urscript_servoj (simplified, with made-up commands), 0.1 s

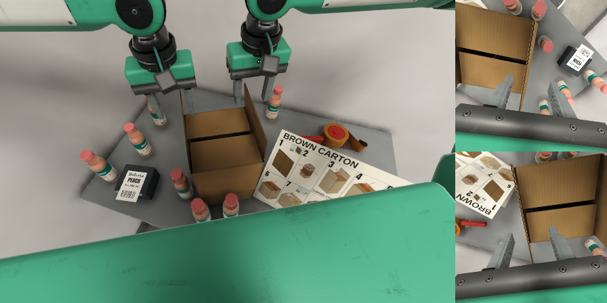R joints 113 40 -97 122 108 -87 -102, 451 -125 433, 1 1 -100, -4 100 1, 56. L joints 113 28 -96 119 109 -84 -89, 438 50 434, 0 -1 -100, -3 100 -1, 56. Torso joints 733. Base. Head -10 58. Camera 123 -12 748, 51 -9 -85, -17 -99 0
right: servoj([1.9691, 0.6900, -1.6980, 2.1302, 1.8872, -1.5102, -1.7737])
right: rq_move(125)
left: servoj([1.9668, 0.4881, -1.6750, 2.0733, 1.9108, -1.4718, -1.5609])
left: rq_move(124)
set_torso([0.733])
set_base([0.000, 0.000, 0.0000])
set_head([-0.1730, 1.0178])

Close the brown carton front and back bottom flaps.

right: servoj([1.9626, 0.6942, -1.7017, 2.1328, 1.8788, -1.5066, -1.7746])
left: servoj([1.9607, 0.4829, -1.6787, 2.0720, 1.9030, -1.4684, -1.5591])
